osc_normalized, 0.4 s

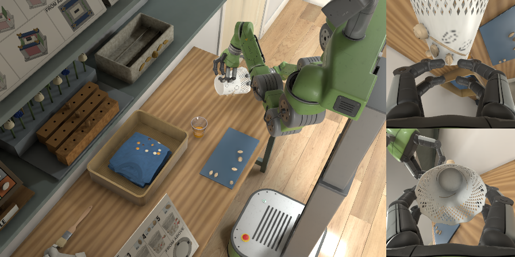R 437 -246 162, 57 81 14, 63 -32 -71, 112, tips 18 -64 147, 18 64 147, -18 64 147, -18 -62 147. L 503 -149 230, 21 27 -94, -80 60 -1, 21, tips 19 19 131, 18 -18 130, -18 -18 131, -18 18 131. Base. Camera -22 1138 1606, 28 -55 -78, -87 -49 3

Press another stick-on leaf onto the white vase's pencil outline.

[0.000, 0.000, 0.000, 0.000, 0.000, 0.000, -0.54, 0.000, 0.000, 0.000, 0.000, 0.000, 0.000, 0.000, 0.000, 0.000, 0.000, 0.000, 0.000, -0.013, 0.015, 0.000, 0.000, 0.000, 0.000, 0.67, 0.000, 0.000, 0.000, 0.000, 0.000, 0.000, 0.000, 0.000, 0.000, 0.000, 0.000, 0.000, 0.000, 0.000, 0.000]
